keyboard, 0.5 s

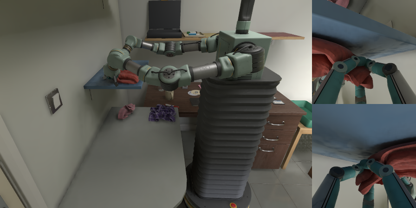R -285 365 1176, -48 62 -62, 55 -35 -76, 6, tips 0 -7 145, 10 -7 145, 3 14 144. L -288 366 1024, -40 62 68, -63 35 -69, 4, tips 0 7 146, 9 2 145, -4 -14 146. Base. Camera 1543, -1 48 88, 100 2 0

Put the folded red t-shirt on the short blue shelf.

R> f5 k4 e3 l5 z22 L> a1 f4 s1 i3 q3 l6 z25
